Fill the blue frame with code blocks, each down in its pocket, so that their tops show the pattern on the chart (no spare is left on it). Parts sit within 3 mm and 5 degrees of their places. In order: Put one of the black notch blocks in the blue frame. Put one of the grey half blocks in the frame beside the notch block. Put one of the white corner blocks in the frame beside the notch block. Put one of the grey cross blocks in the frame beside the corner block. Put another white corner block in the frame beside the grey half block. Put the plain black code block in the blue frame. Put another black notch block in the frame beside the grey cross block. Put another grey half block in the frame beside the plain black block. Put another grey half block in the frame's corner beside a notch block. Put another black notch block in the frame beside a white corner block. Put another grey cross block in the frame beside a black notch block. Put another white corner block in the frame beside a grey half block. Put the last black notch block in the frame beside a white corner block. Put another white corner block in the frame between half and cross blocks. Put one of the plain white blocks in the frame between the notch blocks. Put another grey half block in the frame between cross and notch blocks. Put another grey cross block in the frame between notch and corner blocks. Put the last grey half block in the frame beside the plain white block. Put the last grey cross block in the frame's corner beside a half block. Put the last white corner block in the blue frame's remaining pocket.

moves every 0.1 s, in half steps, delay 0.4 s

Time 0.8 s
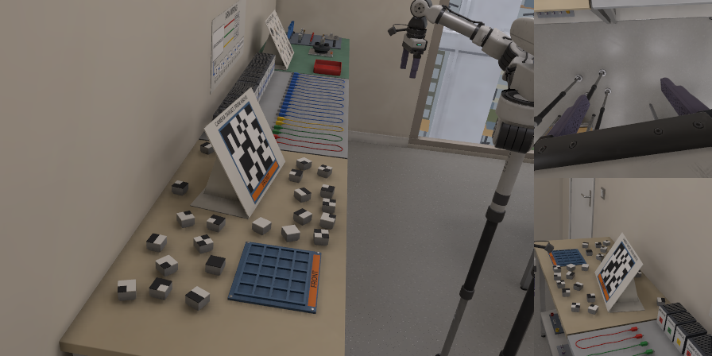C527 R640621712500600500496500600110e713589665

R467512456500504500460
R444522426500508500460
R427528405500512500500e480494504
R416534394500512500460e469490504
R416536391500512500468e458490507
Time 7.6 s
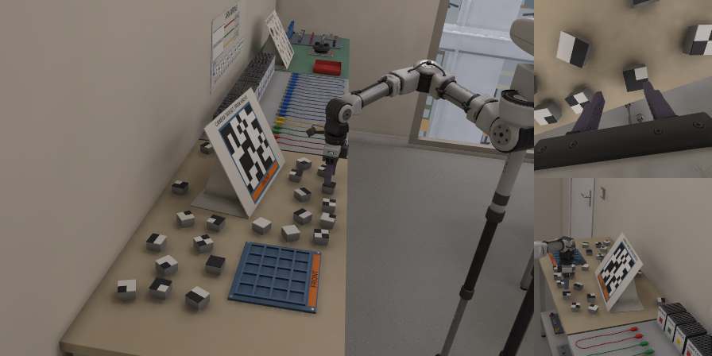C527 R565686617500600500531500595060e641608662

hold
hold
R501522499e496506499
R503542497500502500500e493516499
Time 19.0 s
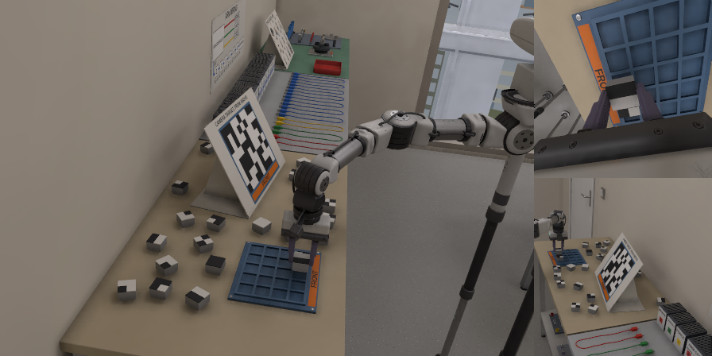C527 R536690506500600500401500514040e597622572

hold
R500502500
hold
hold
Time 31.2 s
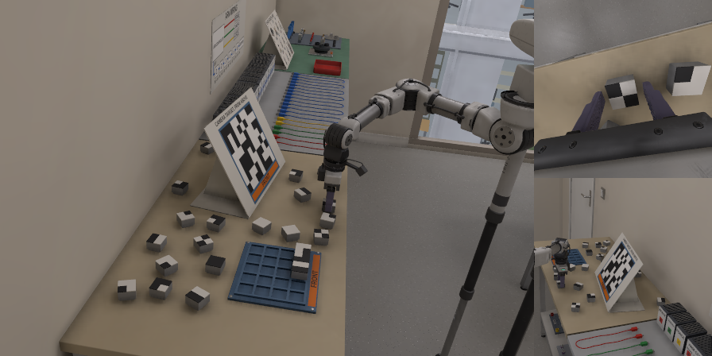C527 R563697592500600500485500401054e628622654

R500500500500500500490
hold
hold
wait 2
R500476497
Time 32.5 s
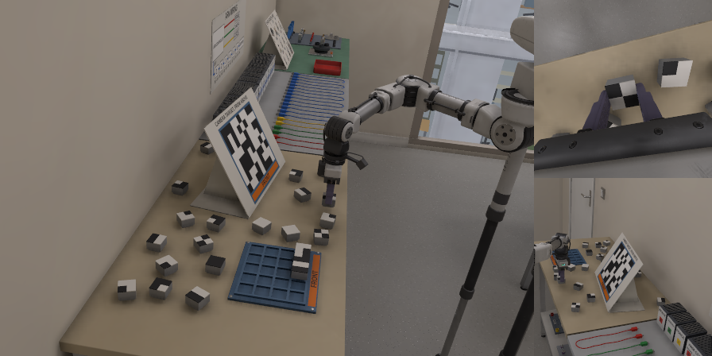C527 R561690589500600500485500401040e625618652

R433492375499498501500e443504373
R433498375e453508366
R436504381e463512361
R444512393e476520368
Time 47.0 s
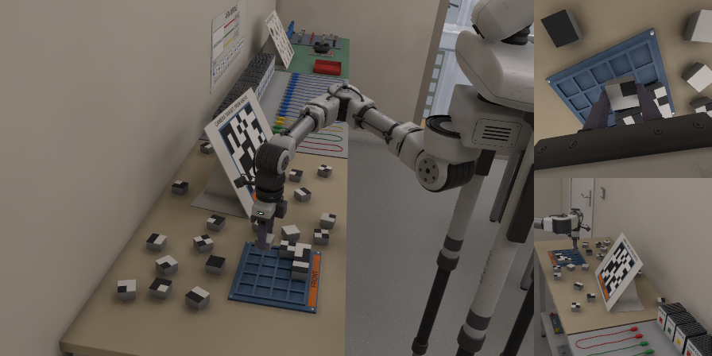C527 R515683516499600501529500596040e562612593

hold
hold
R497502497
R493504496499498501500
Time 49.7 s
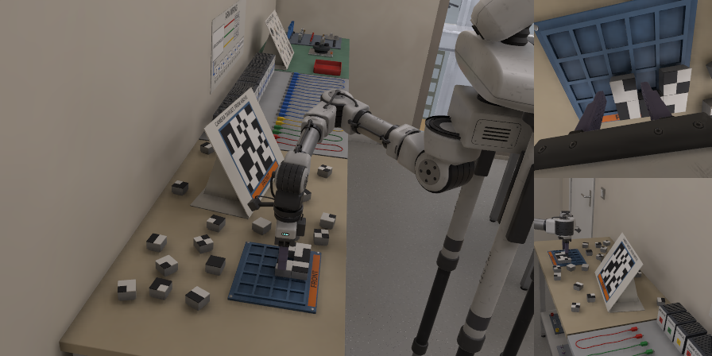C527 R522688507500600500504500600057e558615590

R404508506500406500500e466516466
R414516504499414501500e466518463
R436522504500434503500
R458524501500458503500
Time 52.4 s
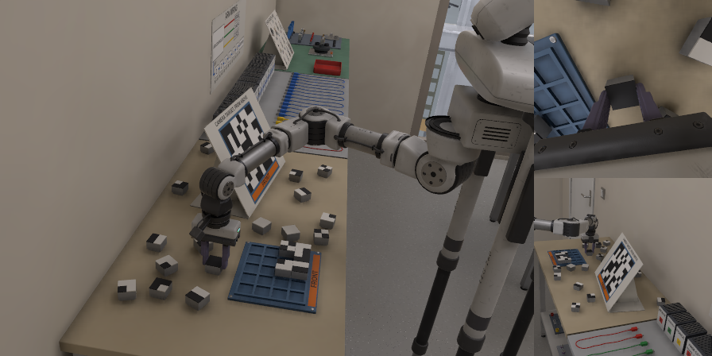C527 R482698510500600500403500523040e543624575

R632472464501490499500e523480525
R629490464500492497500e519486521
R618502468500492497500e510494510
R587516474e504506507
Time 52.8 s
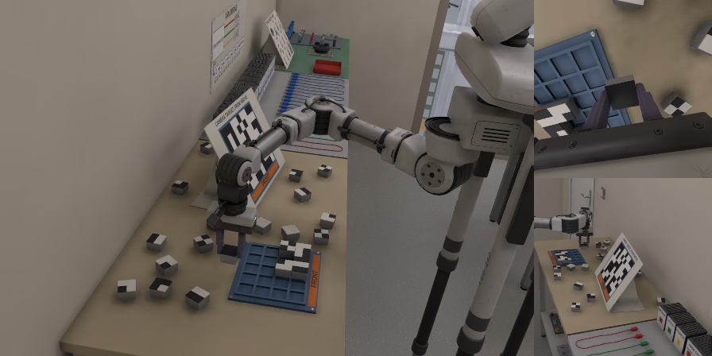C527 R494685506500600501402499521040e546618579

R555522483499496499500e500508500
R527516492e500508500
hold
hold
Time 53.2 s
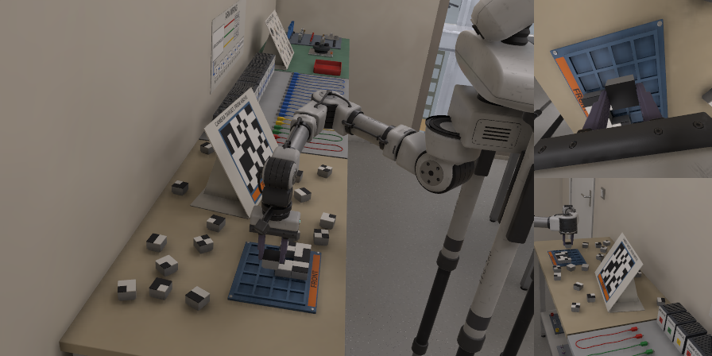C527 R519683499500600501401500515040e550615583

hold
R500512500
R500522500
R500530500
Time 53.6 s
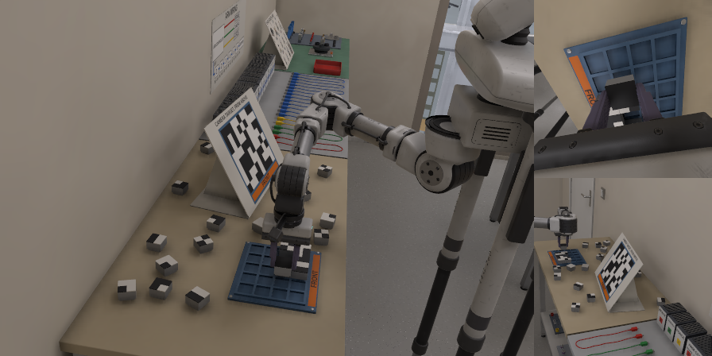C527 R524685497500600500401500514040e550616583

R500532503500502500500
R500532503
R502528504
R501520501
R500512500500500500515
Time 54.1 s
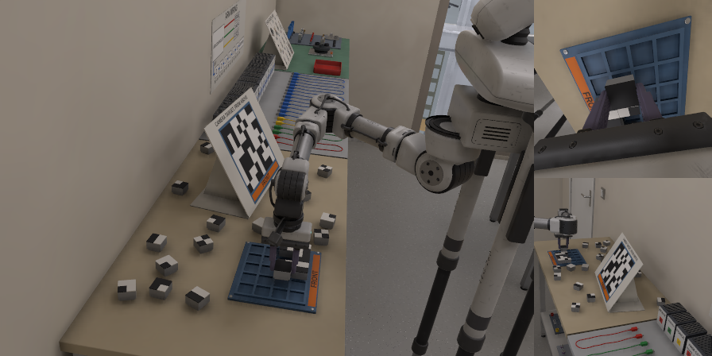C527 R524689497500600500401500514040e550618583

R500506500
hold
hold
hold
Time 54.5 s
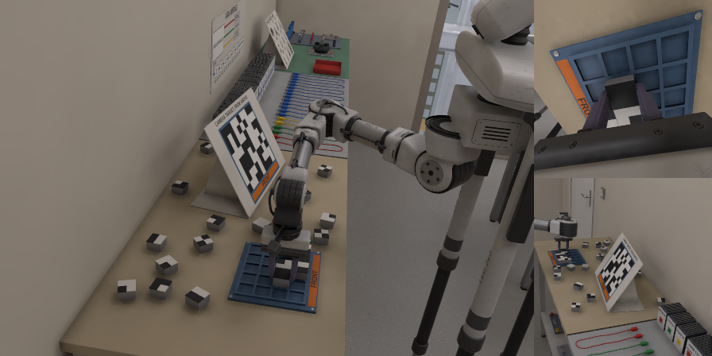C527 R524695498500600500401500515040e550621583

hold
hold
hold
hold
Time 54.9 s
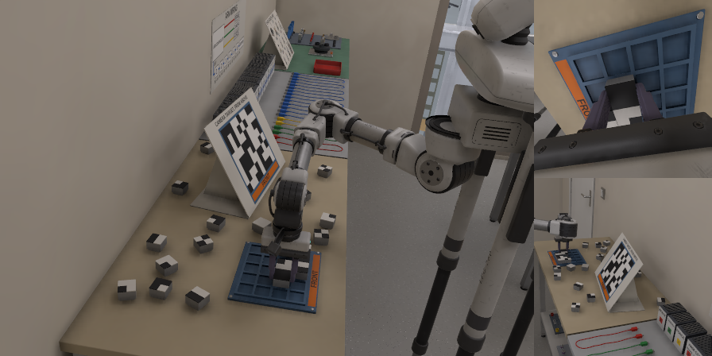C527 R524695498500600500401500515040e550622583

hold
R497476503501500501505
R492450512e507466504
R466442545506504500500e519458515
R436450583510510498500e531460526
R417464606511514497500e532468524
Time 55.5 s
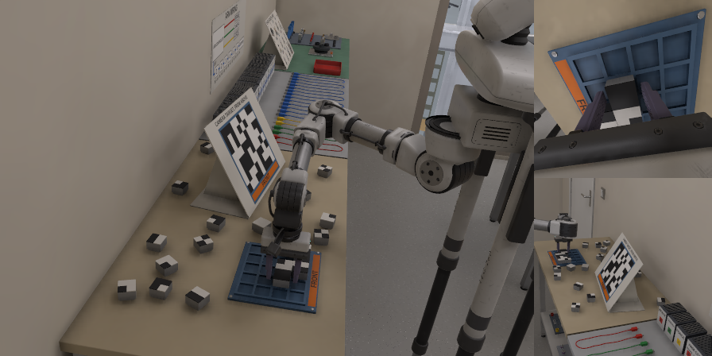C527 R524695498500600500401500515055e550622583

R415476612511514497500e528476520
R413486613514512497500e517486514
R412492615514512497500e507486504
R412498615514514497500e499494499
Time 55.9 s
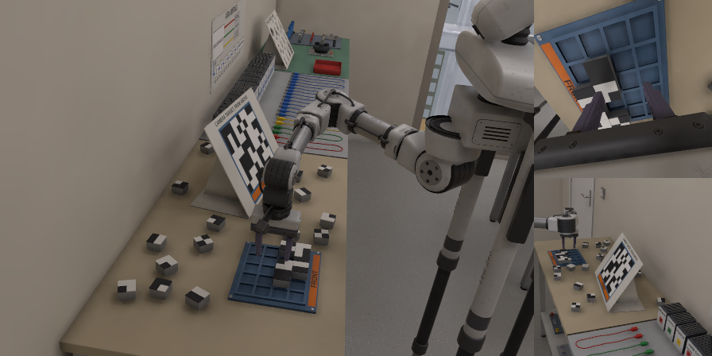C527 R515685509501600505402500520060e554615586

R412502615513514498500e493496493
R416508608513512498500e487500488
R426514597513510498500
R444518571510508498500
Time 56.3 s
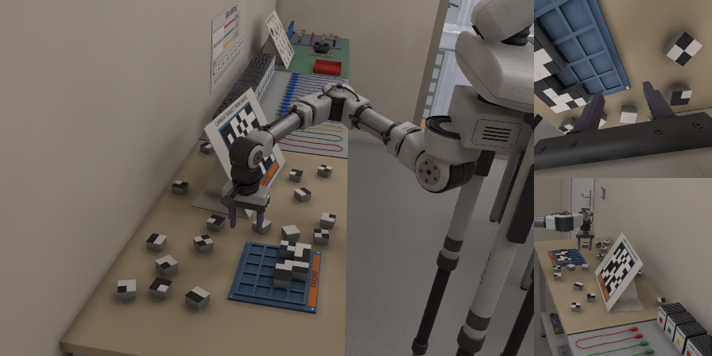C527 R498682533505599513404501528060e558611589

R463522545
R481516520504502501500
R493506507
hold
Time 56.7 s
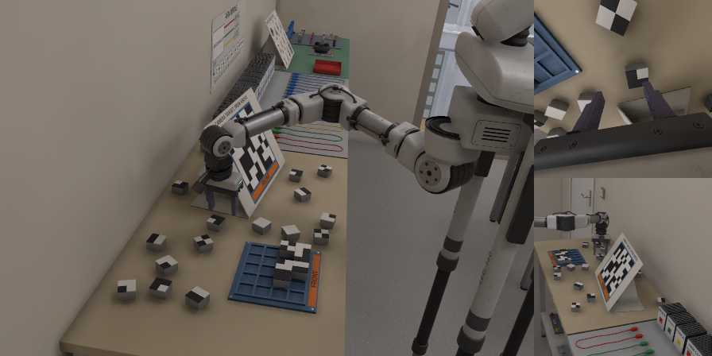C527 R482684554509597521407501536060e555611587

R500500500500500500500
hold
hold
R500522497
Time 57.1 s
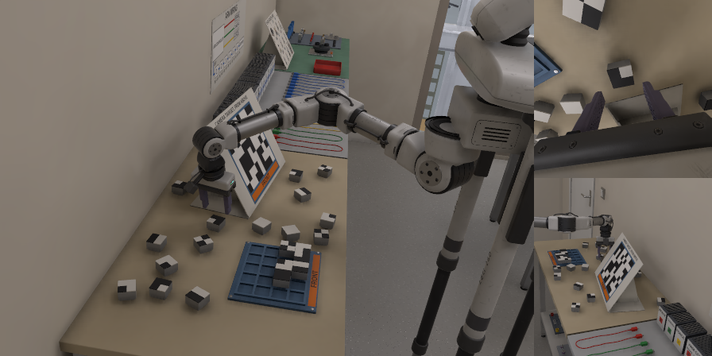C527 R479686558509597523407500538060e553613586

R499542499
R499556499e493524496
R499550501500500500460
R500534500500500500460
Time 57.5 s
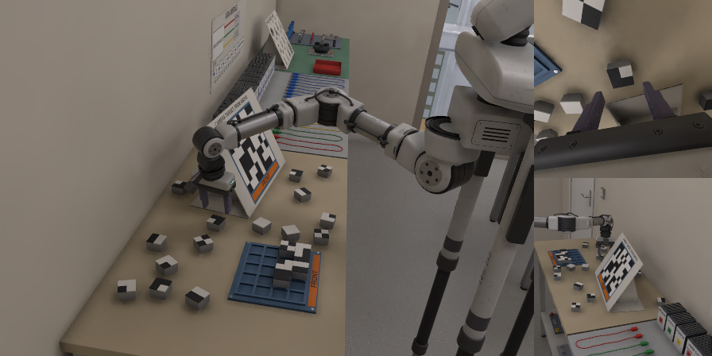C527 R479687558509597523407500538060e553613586

R500516500499500501460
hold
R500500500500500500500
R501500499500500500460
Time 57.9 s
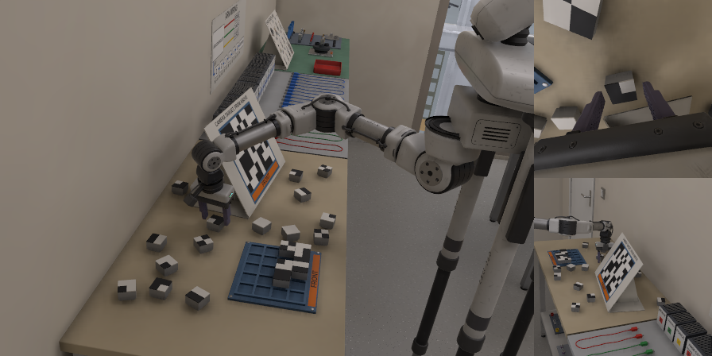C527 R479697558510597523408500538060e552618585

R501500499500500500490
R500500500500500500490
R500500500500500500490
R500500500
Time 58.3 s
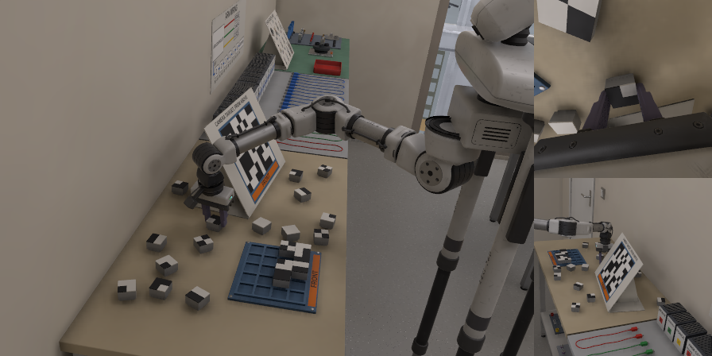C527 R478698558509597522408500538040e552619585

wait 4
R501476499500498500500
R507452496500492500500
R530438479500460500500e526452519
R555444461501428499500
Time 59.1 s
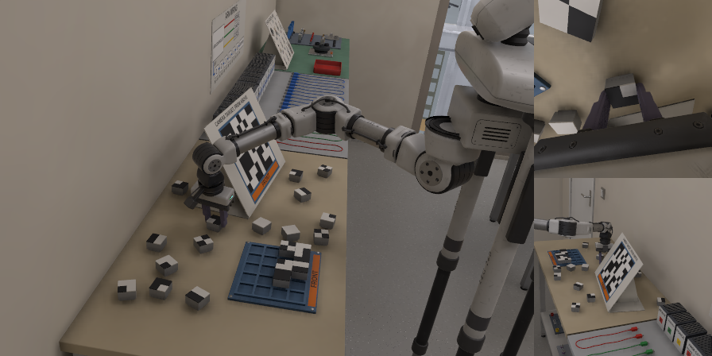C527 R479698558509597522408500538040e552619585

R572458449501408499500
R575472446500402497500e552466535
R576484448499400499500e552472532
R575488446499400499500e554482534
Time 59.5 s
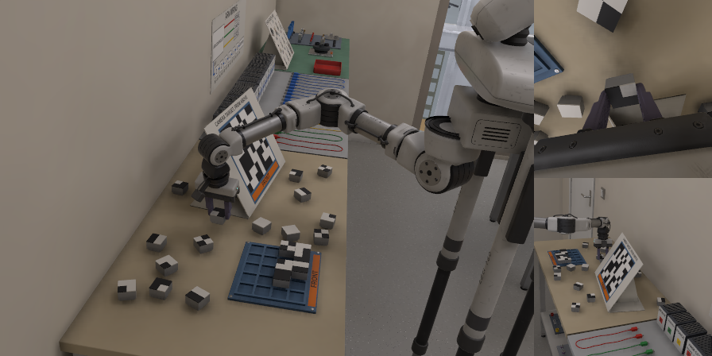C527 R482689555505597524402500521040e554615587

R576494445499402499500e552492532
R575500446499402499500e549492527
R572506449500406497500e543492521
R565510454500416497500
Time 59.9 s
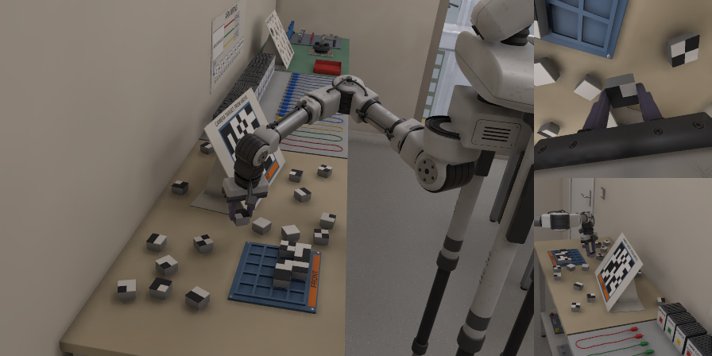C527 R497683544488597522411500454040e565607594

R548514466499436499500
R529518478499458499500
R515514490499480499500
hold
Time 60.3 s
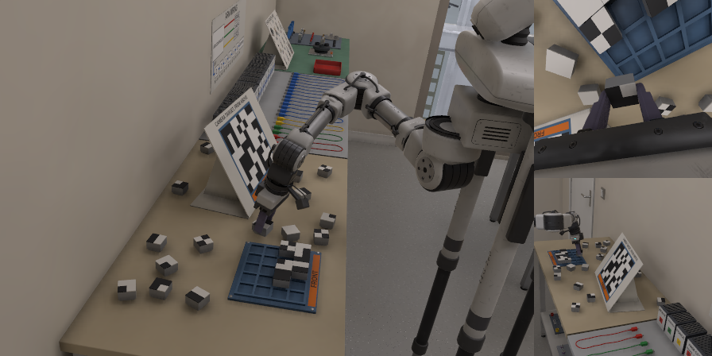C527 R512683533478597510460501408040e575605599

hold
hold
hold
R496510502
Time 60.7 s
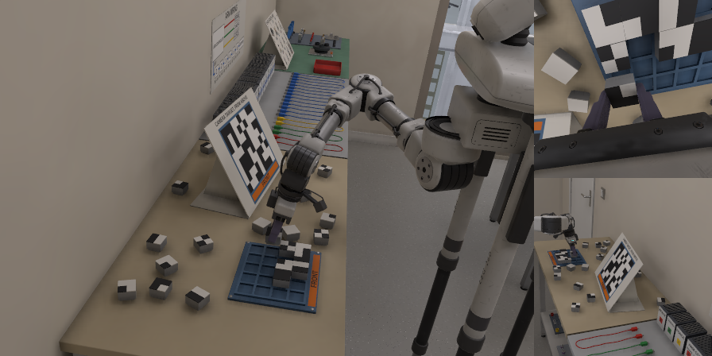C527 R518686529476597504486500401040e578607601

R494520503500500503500
R497528503
R501532501
R503530500
R501528501
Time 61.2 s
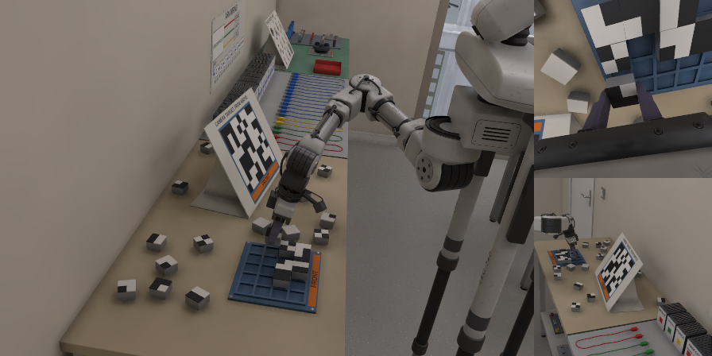C527 R517687529476597504485500401040e579607601

R500520500
R500512500500500500515
R500508500
hold
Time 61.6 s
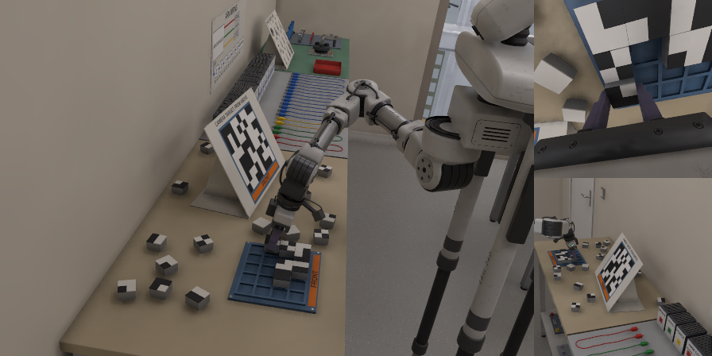C527 R517693530475597504485500401040e578611602

hold
hold
hold
hold
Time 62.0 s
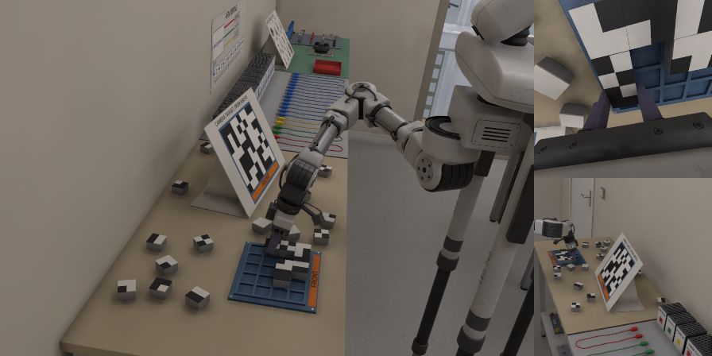C527 R517695529475597503485500401045e577613602

hold
R501474501500502500505e506478500
R503450508499510499500e513464498
R511444532498544496500e524466506
R519456559497582492500e531474507
R524472574495604490500
R525482578495608490500
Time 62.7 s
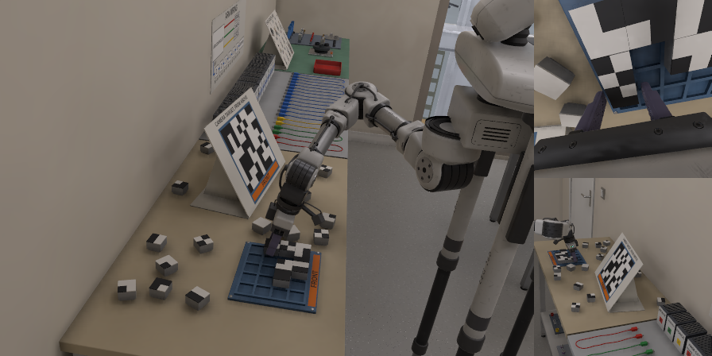C527 R517694530475597504485500401055e578612602

R524488577494608492500e544498517
R524490577491608495500e551496515
R525494576490608496500e559502516
R527496577490608499500e566504515
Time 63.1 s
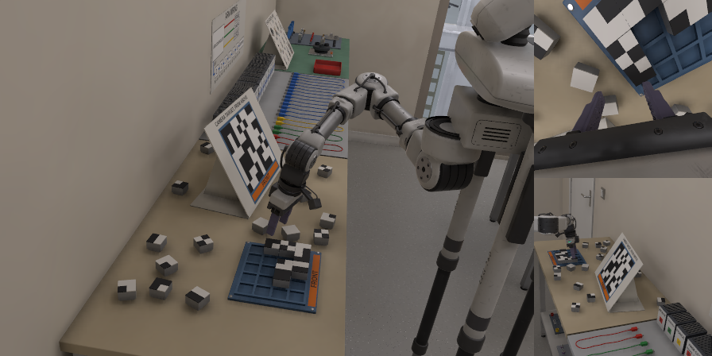C527 R521684540484598511441499419060e584606603

R524498577492608500500e568506515
R524498577492608503500e574504512
R525500576490608505500e577506509
R527502580492604506500e579506506
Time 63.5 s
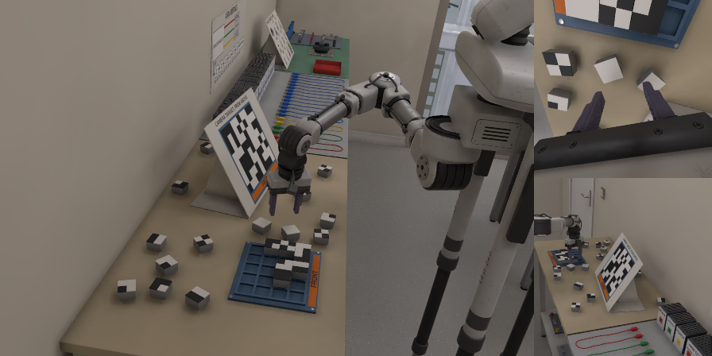C527 R526682556498599512401500483060e595606607

R530504597495578506500e584506501
R535506615497548503500e583510499
R540512622499522501500e578512496
R538516615e559514495
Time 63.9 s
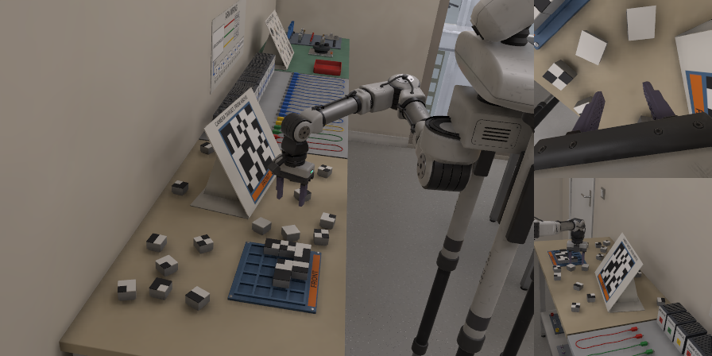C527 R531682571502600504418500557060e610607609

R527520588e539510496
R518520557
R508514527
hold
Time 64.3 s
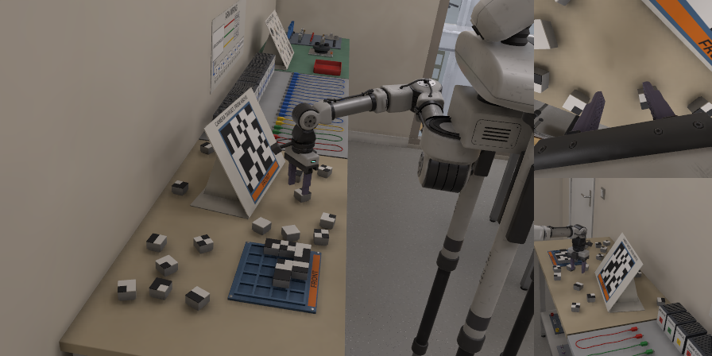C527 R538683593500600500447500584060e626609609

hold
hold
R500518503500498500500
R503536506500496500500
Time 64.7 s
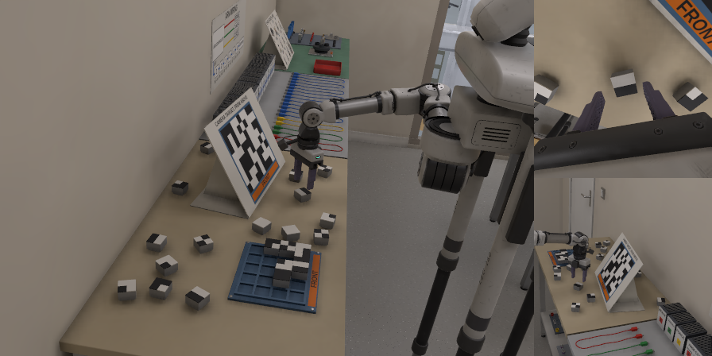C527 R543687607500600500447500584060e632611608

R502548504
R501546501500498500460
R500532500500500500460
R500514500500500500460
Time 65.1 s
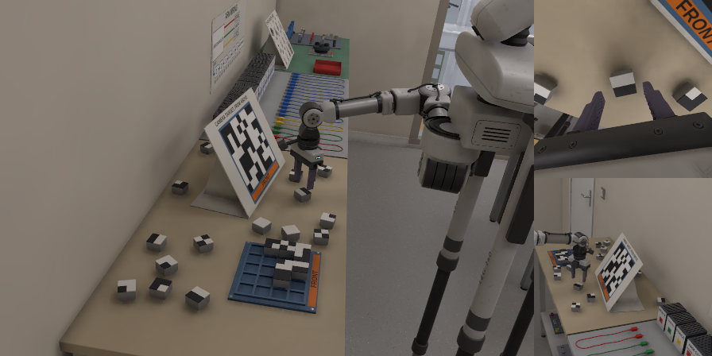C527 R543688607500600500446500584060e632612608

R500502500500500500460
R500500500500500500460
hold
hold
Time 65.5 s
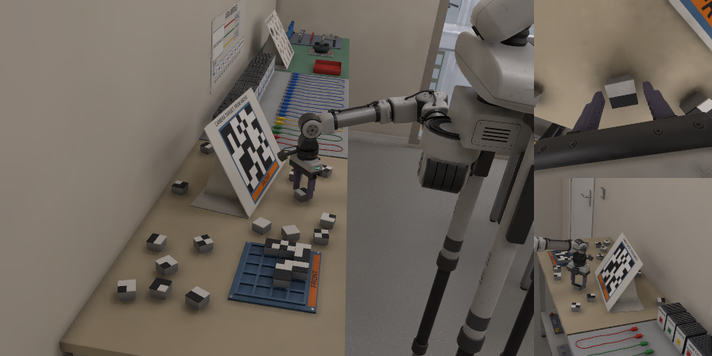C527 R543697607500600500445500583056e632617609

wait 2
R500476494500498500500
R498452482500496500500e503468497
R491444439500488500500e493464499
R484452394500478500500e475468501
R478466365500472500500e453478503
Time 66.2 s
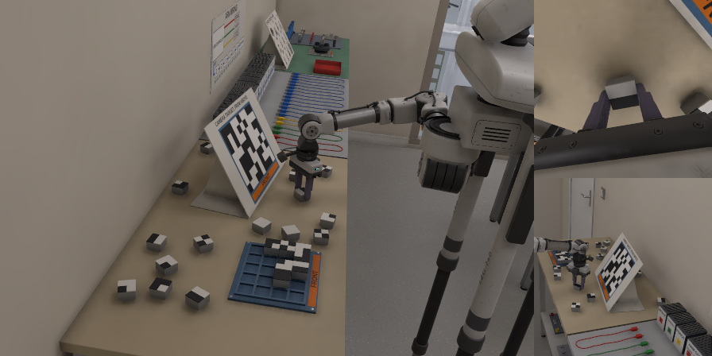C527 R543697607500600500445500583040e631617609

R477476358500472500500e436484504
R475484357499472499500e422488504
R475486357499472499500e408492502
R475488357499470499500e397494497
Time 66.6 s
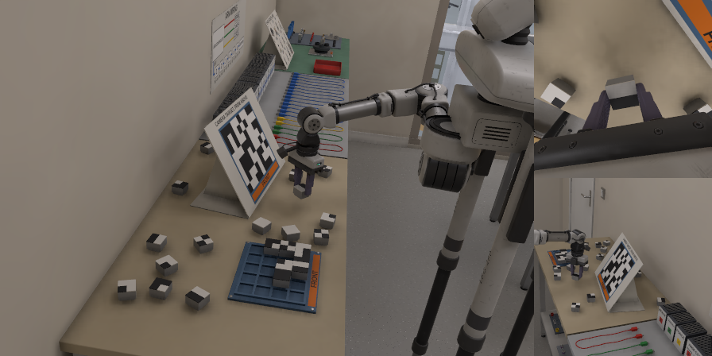C527 R541687592500600501436499577040e630611609

R477490358500470500500e385498488
R477494358500472500500e375498479
R475494357499472501500e366498465
R475496357499472501500e361500452
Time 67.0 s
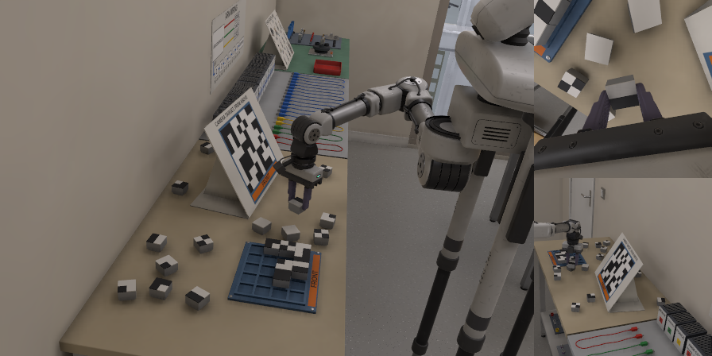C527 R535683563500600501422500563040e614608609

R475498357500470500500e358504438
R475500357499470499500e360510424
R474504358499472499500e367512411
R477506366499474501500e385510409
